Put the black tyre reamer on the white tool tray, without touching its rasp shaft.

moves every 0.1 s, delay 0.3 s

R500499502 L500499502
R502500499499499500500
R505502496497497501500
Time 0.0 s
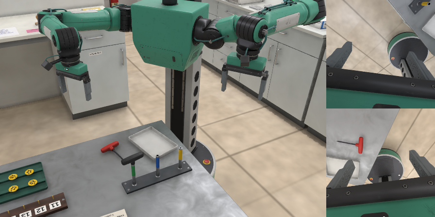C532 R419640498500600500413500549110e379597582 L564622469500600499413500549110e632570533

R511506490494494503500
R518510484490491505500
R522512480488489505500
R523512479487489505500
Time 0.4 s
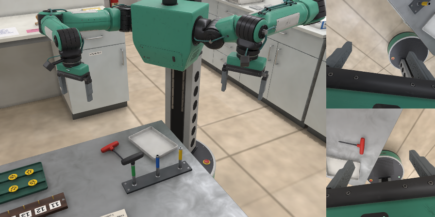C532 R422642495497600494410500543110e380597580 L564622469500600500413500549110e632570533

R523512479486488505500
R523511480485488504500
R522510480485488503500
R521510480486488502500
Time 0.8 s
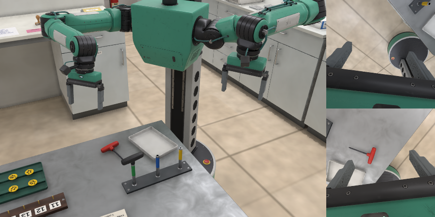C532 R431647486492597477404499529110e384599576 L565622469500600500413500549110e632570533

R521509481486488502500
R521509482485488501500 L499499501
R520508483485488500500
R519508483485488500500
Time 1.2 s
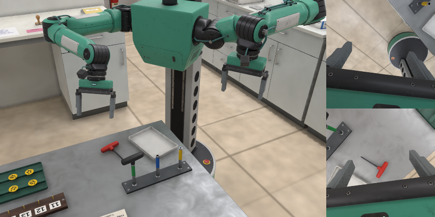C532 R441652477494589456401500511110e386604574 L564622469500600500413500549110e632570533

R519507483485488499500
R519506485485488498500
R517506486485488498500
R516506486485487497500 L500498502
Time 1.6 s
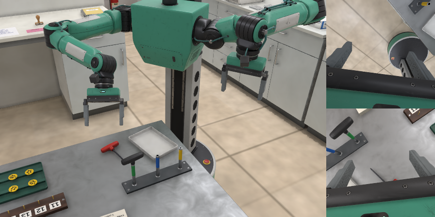C532 R451657467506576435400500491110e386610573 L564622468500600500413500549110e632570533

R516504486486488496500
R515504487486488496500
R515504488485488496500
R513503489486488495500
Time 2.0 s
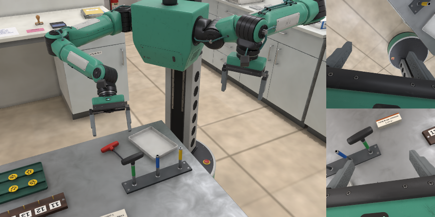C532 R458659461522560423404500473110e386619574 L564622469500600500413500549110e632570533

R512502490486488494500
R511502491486488493500
R511503493488489493500
R509501494490490494500
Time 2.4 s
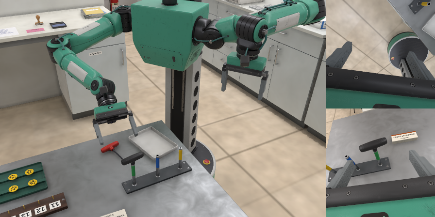C532 R464661455540541418410500456110e387628575 L564622468500600500413500549110e632570533

R507500496492492495500
R503499498494495496500
hold
hold
